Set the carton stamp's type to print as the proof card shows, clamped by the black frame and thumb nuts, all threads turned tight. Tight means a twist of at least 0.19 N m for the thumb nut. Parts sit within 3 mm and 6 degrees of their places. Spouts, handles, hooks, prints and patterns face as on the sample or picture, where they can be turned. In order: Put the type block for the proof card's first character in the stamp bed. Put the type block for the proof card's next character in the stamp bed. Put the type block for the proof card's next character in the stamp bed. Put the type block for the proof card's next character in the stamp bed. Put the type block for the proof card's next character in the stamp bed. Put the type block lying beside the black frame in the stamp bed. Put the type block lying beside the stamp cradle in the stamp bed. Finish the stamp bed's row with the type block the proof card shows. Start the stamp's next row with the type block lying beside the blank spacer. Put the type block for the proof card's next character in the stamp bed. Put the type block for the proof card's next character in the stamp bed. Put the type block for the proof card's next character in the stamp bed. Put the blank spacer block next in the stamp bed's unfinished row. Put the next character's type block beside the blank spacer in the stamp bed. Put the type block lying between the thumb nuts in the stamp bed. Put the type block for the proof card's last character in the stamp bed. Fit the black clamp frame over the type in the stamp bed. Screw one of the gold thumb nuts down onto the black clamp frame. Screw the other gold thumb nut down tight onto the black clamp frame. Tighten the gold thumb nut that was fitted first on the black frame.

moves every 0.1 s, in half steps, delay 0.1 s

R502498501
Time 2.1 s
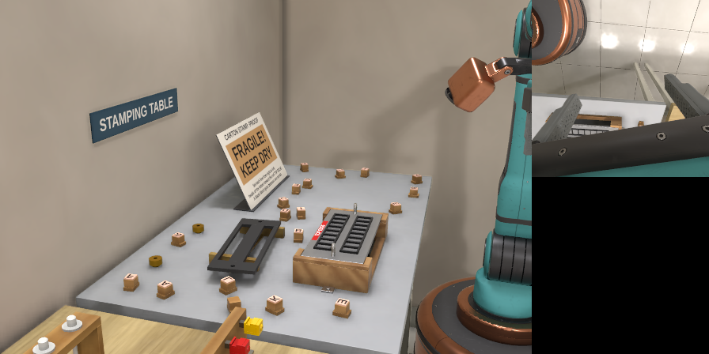C517 R614564474500600500498500400110

R499486502
R494468503
R467452507500498500500
R429446513500492500460
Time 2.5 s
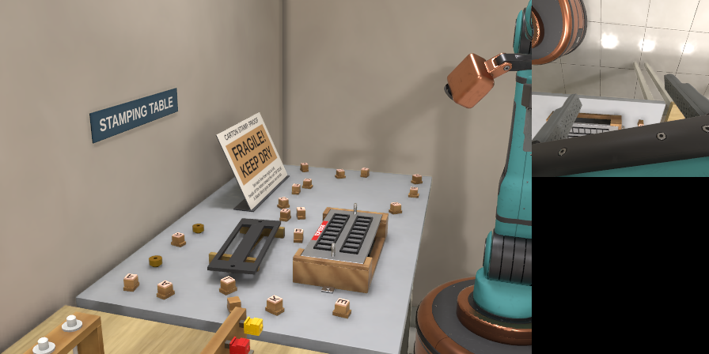C517 R613562474500600500498500400110

R389456519500480500460
R359470523500466500460
R344482526501450498467
R337490527501436498500
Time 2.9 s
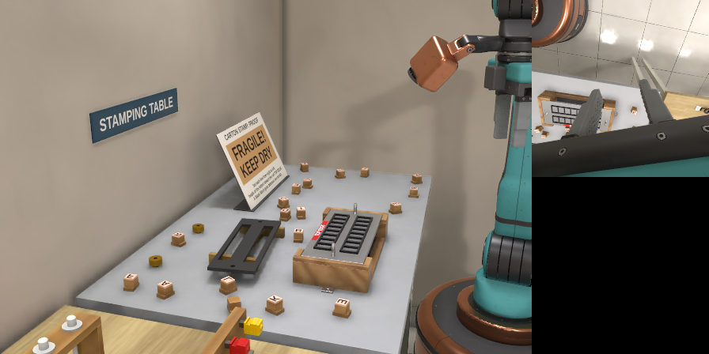C517 R595555476501600500511500401039

R332496527501426498500
R332498527501420498500
R332500527501418498500
R332502527501418498500
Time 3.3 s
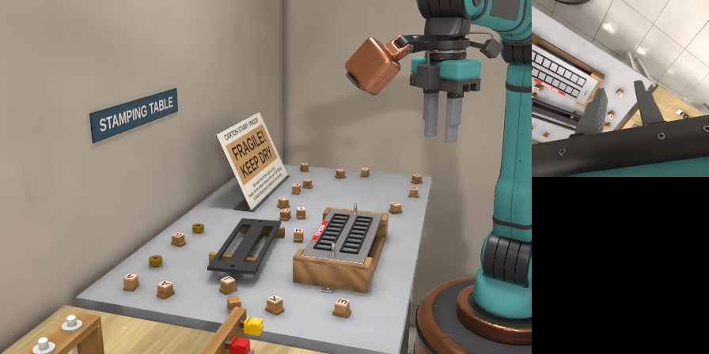C517 R568555480503600501550500413037

R332506528503418499500
R332508528503416499500
R333510529503416499500
R333512529503416499500
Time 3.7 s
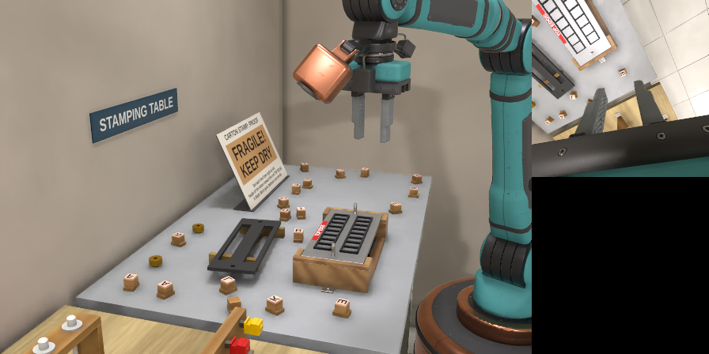C517 R540556484503600504584500445037

R333518529504418500500
R334522528504418500500
R335526526504418500500
R335530526504416500500
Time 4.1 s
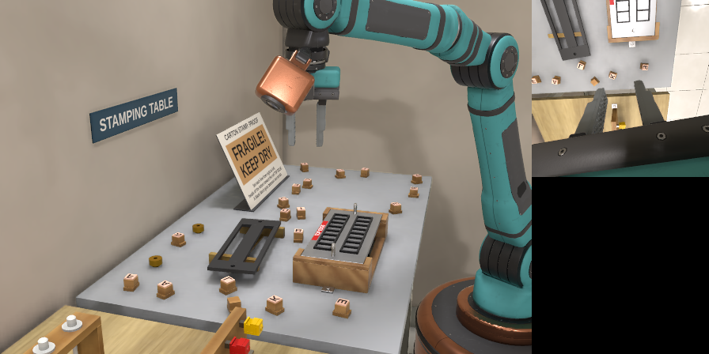C517 R512559488501600507599500489037

R335538526504416502500
R337544527504416502500
R340552526505418503500
R342560525504418505500
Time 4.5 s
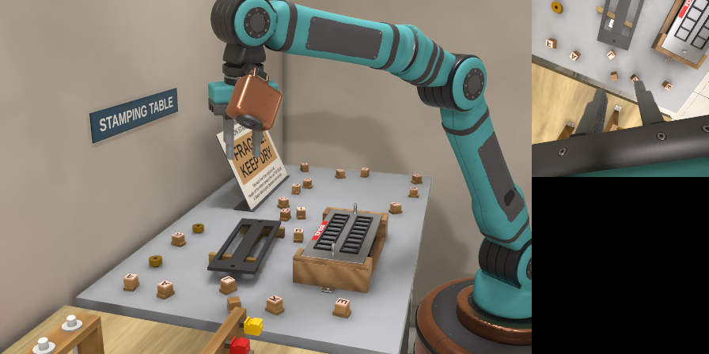C517 R485566492497600508593500536037

R349572522504418505500
R355582523503418504500
R363594521503418504500
R371606518503420504500
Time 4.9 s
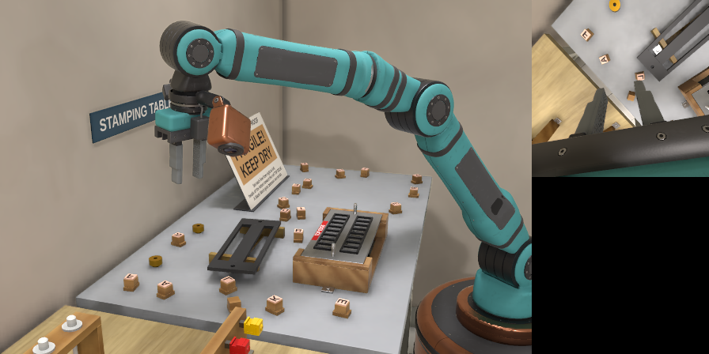C517 R460578495492599507567500574037

R384616516503428504500
R398622515503440504500
R418620512501458503500
R437608511501474503500
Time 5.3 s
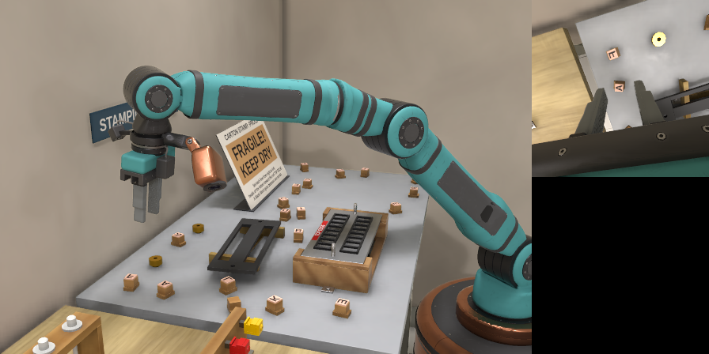C517 R440597497488599504533500595037

R458586509499486502500
R477560505
R491536504
hold
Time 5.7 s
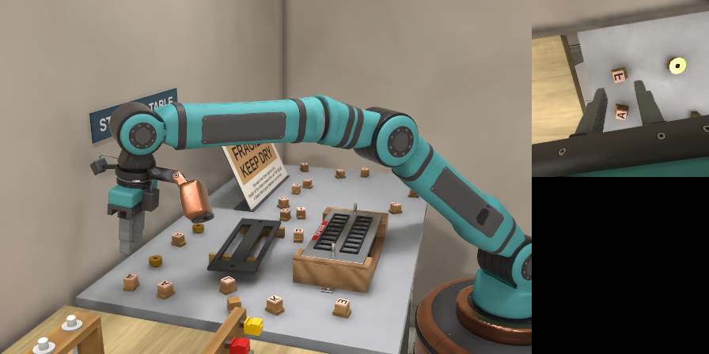C517 R433612498487599503524500597037

hold
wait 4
R504494502
hold
hold
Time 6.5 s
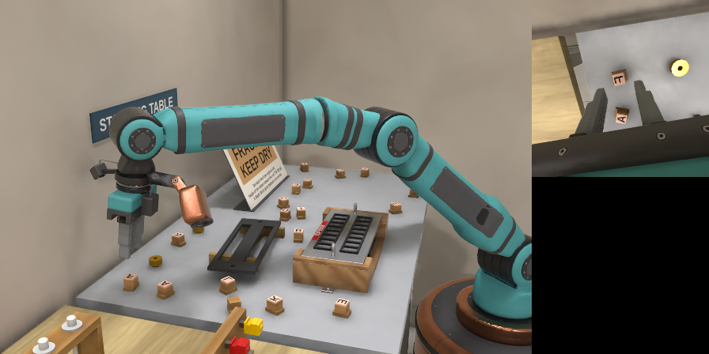C517 R433613498487599503524500597037

R504494502
hold
hold
R498522499503500511500
R495548497506500519500
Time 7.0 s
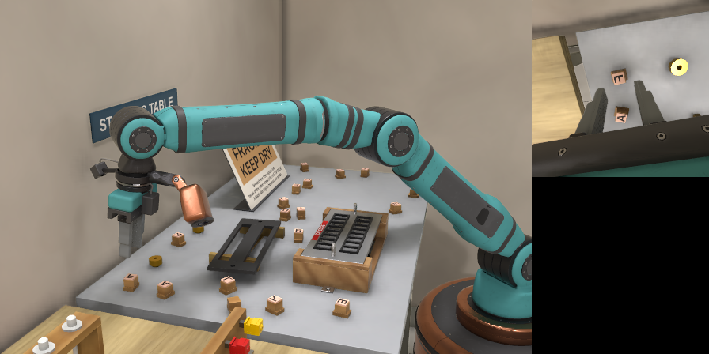C517 R433613498487599503524500597037

R495572497506498519500
R496576498504498514500
R499560502
R502538501
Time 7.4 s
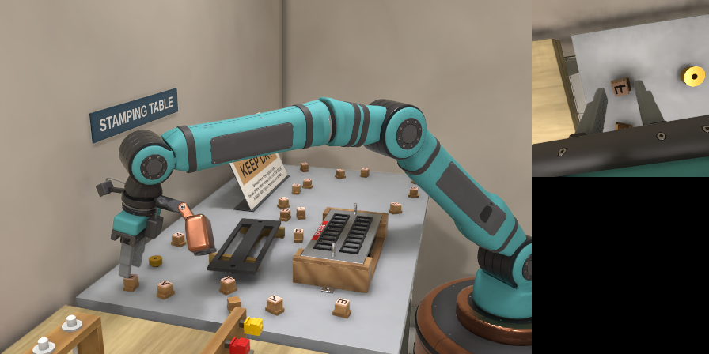C517 R432624498477597506524500597037

R502516501499500502500
hold
hold
hold
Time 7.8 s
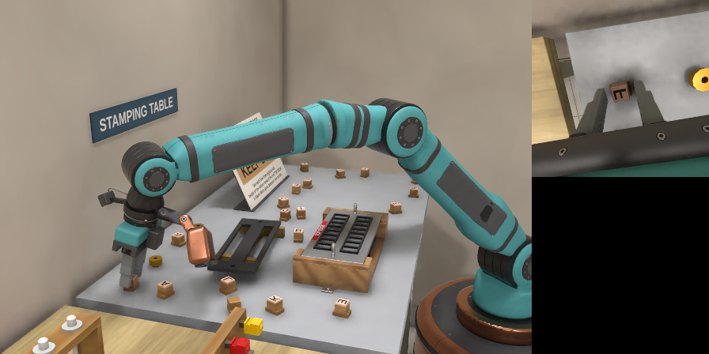C517 R432628498477597506524500597037

R504496502500500500477
hold
hold
hold
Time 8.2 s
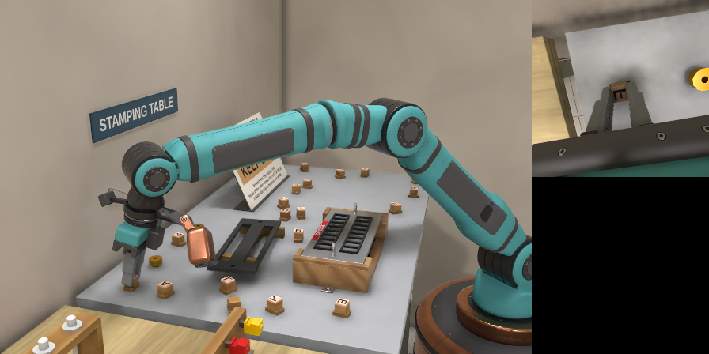C517 R432628498477597506524500597020

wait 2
R507474504
R516450509500502500500
R542416523500510500500
R575396539500522500500
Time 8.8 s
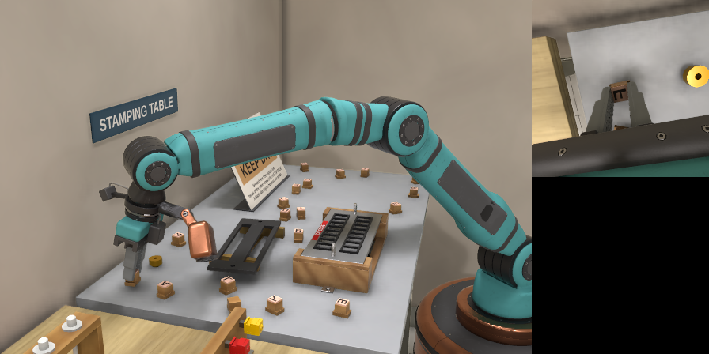C517 R433624498477597506524500597020

R608392557500542500500
R631402570500558500500
R645422577500570500500
R652438581500576500500
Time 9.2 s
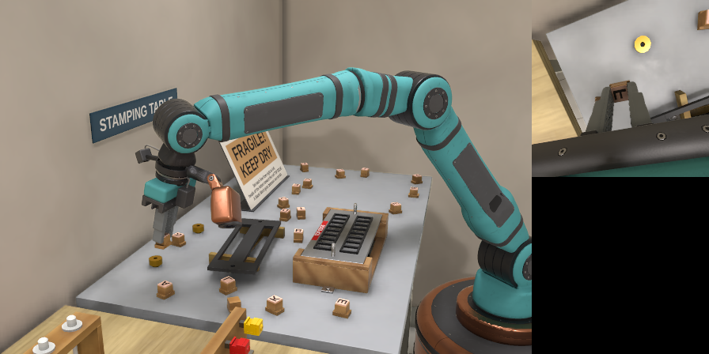C517 R450608507478597511546500589020

R660452583500578500500
R661462584499580497500
R664470583499580497500
R664478583499580497500
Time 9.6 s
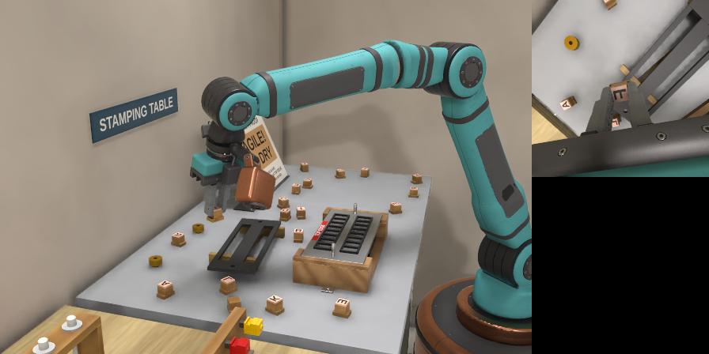C517 R475600520485597519580501560020

R666484584500578500500
R668486585500578500500
R667490583500578500500
R667492583499578497500
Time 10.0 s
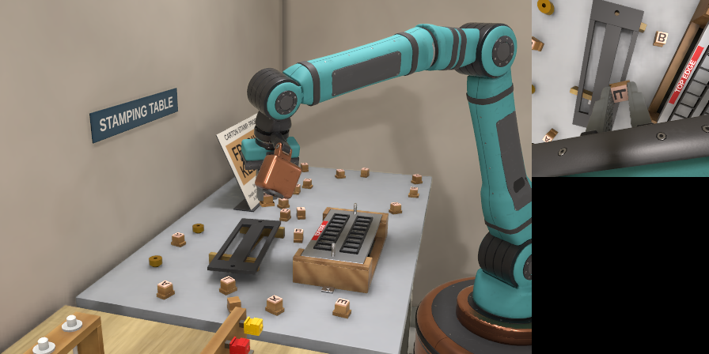C517 R502598534494597524598501519020

R663496581499574497500
R658500578499568497500
R640506570501552498500
R617514557501534498500
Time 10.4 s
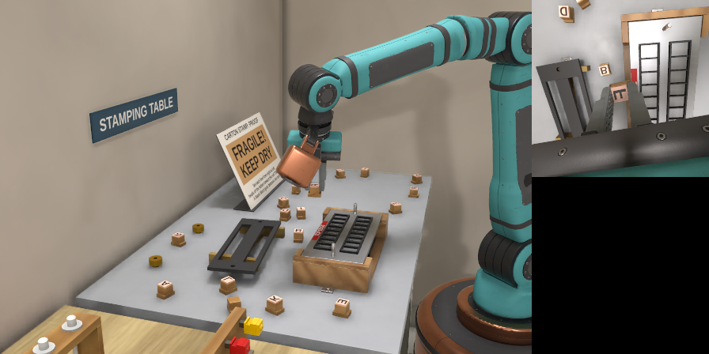C517 R528598547505597523598500478020

R579522539500518500500
R547526523
R521520512
hold
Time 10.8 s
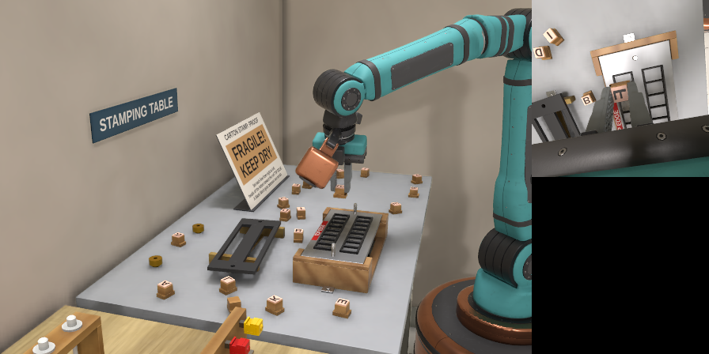C517 R541602553508597523595500467020

hold
hold
hold
R502516501
R500534500
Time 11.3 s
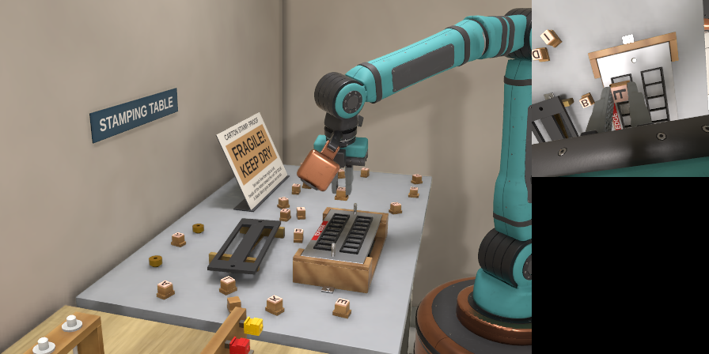C517 R541603554508597523595500467020

R500548500
R500550500
R502542501
R502532501
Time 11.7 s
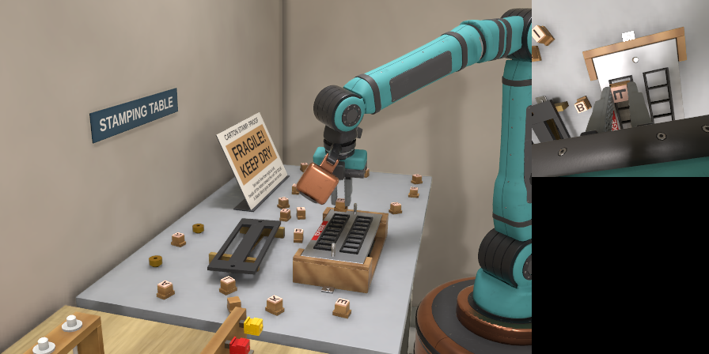C517 R541610553508597523595500467020

R502520501
R504510502500500500517
hold
hold
